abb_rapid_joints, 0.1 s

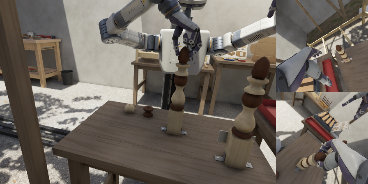R joints 102 33 -72 82 117 -84 -30, 544 -79 1057, -1 0 -100, 8 100 0, 29, tips 14 25 124, 24 68 125, 6 69 125, -10 40 63, -21 40 56. L joints 122 36 -78 78 84 -98 42, 588 193 1197, 0 0 -100, -100 0 0, 96, tips 15 12 123, 21 -106 124, 4 -106 125, -13 -107 122, -28 -104 102. Torso joints 550. Base. Camera 1185 -204 1131, -93 -6 -35, -8 100 4
T_ROB_R: MoveAbsJ [101.6,33.5,-72.4,82.0,117.0,-83.6,-30.4], vmax, fine, tool0;
T_ROB_R: g_MoveTo 28.6;
T_ROB_R: Set_thumb [14.5,24.5,124.1];
T_ROB_R: Set_index [23.8,67.6,124.9];
T_ROB_R: Set_middle [5.9,68.7,125.0];
T_ROB_R: Set_ring [-9.7,40.0,62.7];
T_ROB_R: Set_little [-20.8,39.5,56.4];
T_ROB_L: MoveAbsJ [122.0,35.6,-77.8,78.5,84.2,-98.3,42.1], vmax, fine, tool0;
T_ROB_L: g_MoveTo 96.0;
T_ROB_L: Set_thumb [15.1,12.0,123.1];
T_ROB_L: Set_index [21.1,-105.6,124.2];
T_ROB_L: Set_middle [4.0,-106.2,125.3];
T_ROB_L: Set_ring [-12.5,-106.9,121.5];
T_ROB_L: Set_little [-28.1,-104.4,102.2];
Set_torso [550.2];
Set_base [0.0,0.0,0.0];

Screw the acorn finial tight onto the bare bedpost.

T_ROB_R: MoveAbsJ [106.9,38.8,-78.3,95.4,101.9,-73.9,7.5], vmax, fine, tool0;
T_ROB_R: g_MoveTo 13.9;
T_ROB_R: Set_thumb [16.6,44.3,118.7];
T_ROB_R: Set_index [22.8,58.7,122.9];
T_ROB_R: Set_middle [5.5,59.4,121.9];
T_ROB_R: Set_ring [-9.7,40.0,60.3];
T_ROB_R: Set_little [-19.9,39.3,55.1];
